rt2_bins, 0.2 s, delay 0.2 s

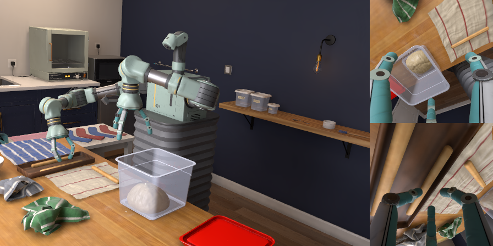R 558 -153 955, -3 43 -90, -8 90 43, 42, tips 0 -29 146, 25 15 147, -25 15 147. L 495 232 1174, 0 0 -100, 0 -100 0, 142, tips 0 82 147, 71 -41 147, -71 -41 147. Base. Camera 1334 1316 1579, -70 -67 -25, -70 71 9

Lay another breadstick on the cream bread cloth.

0 128 128 127 128 128 128 179 128 128 128 127 128 128 129 128 128 128 128 128 128 128 128 0 128 128 128 128 128 128 128 128 128 128 128 128
